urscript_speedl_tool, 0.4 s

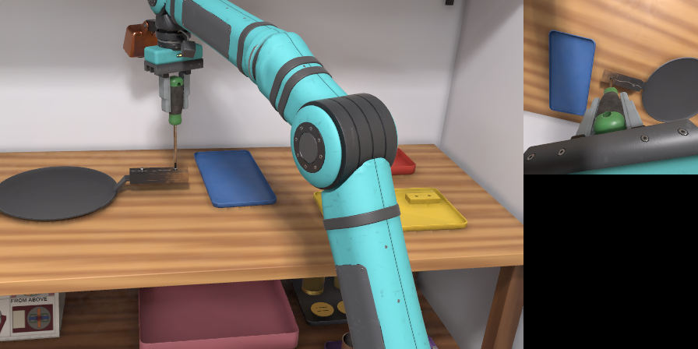R -155 437 1280, 2 100 -2, -77 0 -64, 32. Camera 636, 2 42 91, 100 -6 0

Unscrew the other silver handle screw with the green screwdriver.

speedl(in_tool([0.001, 0.003, 0.000, 0.06, 0.00, -2.05]), a=5)
rq_move(204)
